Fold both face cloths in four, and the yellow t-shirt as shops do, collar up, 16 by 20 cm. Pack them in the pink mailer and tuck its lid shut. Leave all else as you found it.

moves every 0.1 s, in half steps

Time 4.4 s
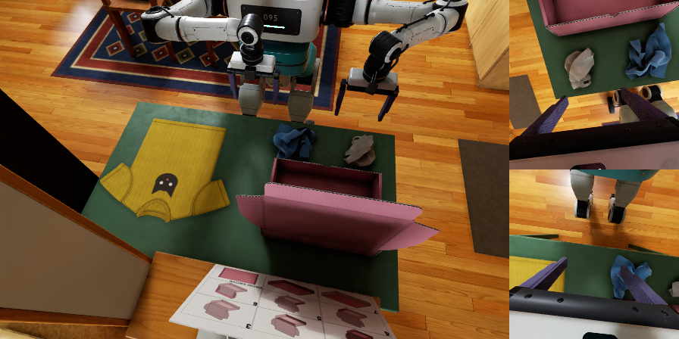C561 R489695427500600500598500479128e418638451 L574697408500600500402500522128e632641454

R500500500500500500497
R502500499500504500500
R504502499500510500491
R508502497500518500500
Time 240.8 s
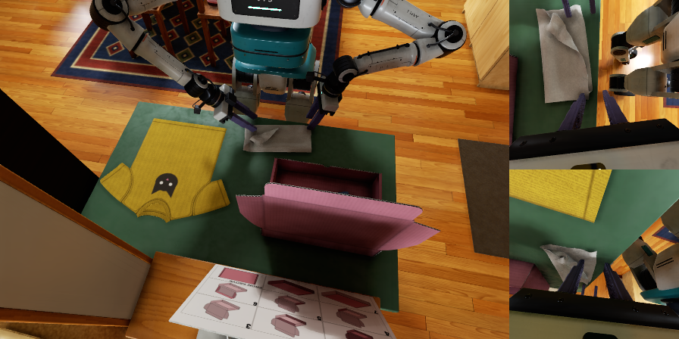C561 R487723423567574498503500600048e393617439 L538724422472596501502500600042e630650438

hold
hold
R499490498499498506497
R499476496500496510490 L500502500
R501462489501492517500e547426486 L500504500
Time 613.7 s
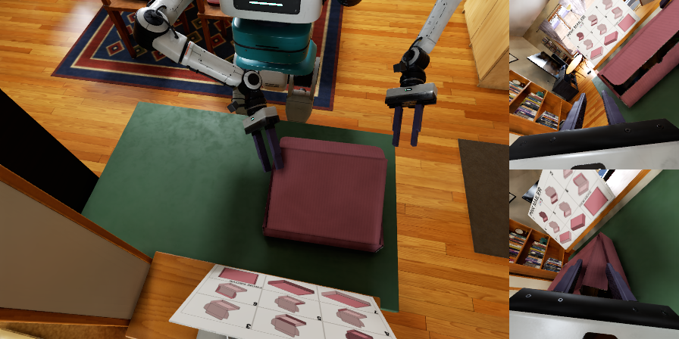C561 R503694356525549417447579531058e422624427 L597683369479534408427557538038e639612481

R500504500 L499488498507510474503
R500504500 L500486497509510475500
L496486498510512477500
R500504500501500502500 L492486496510514477500
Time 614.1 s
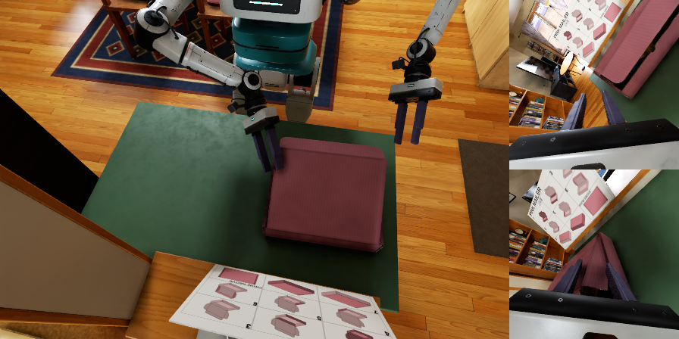C561 R503695356525549417448579531058e422625427 L597680368480544413443567547039e637603480

L489488496510514477503
R500504500 L487488493510514477500
L484486492510514477500
R500504500 L481488492510514477500
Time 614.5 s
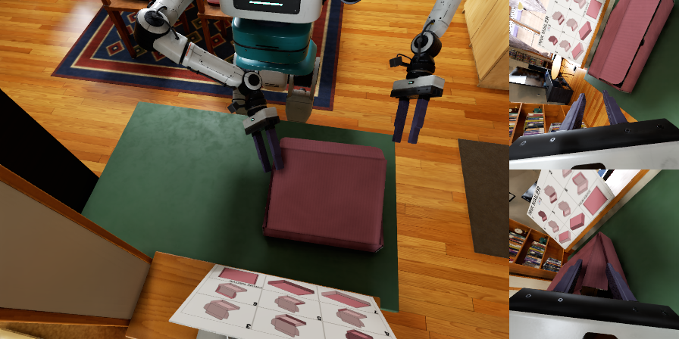C561 R503695356525550417447579531058e422625427 L594677367479555419461571558042e631590473

L478488492508514478500
R500504500 L477486490508514478500
L474486490510514477503
R500504500 L471488490510514477500
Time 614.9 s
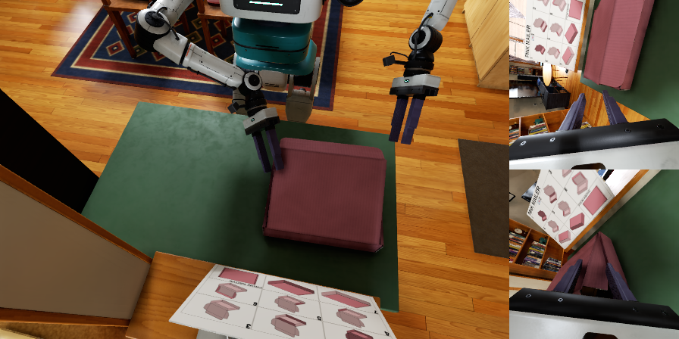C561 R503696356525550417447579531058e422625427 L589675365482564425480572566042e620576463

L471488490508514478500
L473490491507514479500
L475492491508512481503e444470478
R500504500501500502500 L477492493508510484500e464484487
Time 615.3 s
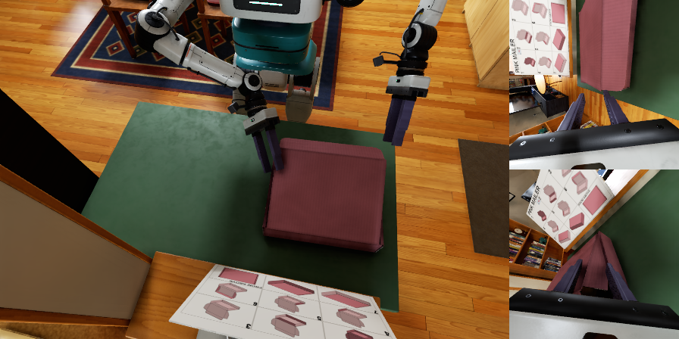C561 R503696357525550417447579531058e422625427 L583673363486571431499569572045e606567455

L479492493504508489500e486494496
L484492492503506490500e498500497
L485494494503506490500e500502497
L485496497504506492500e502502496
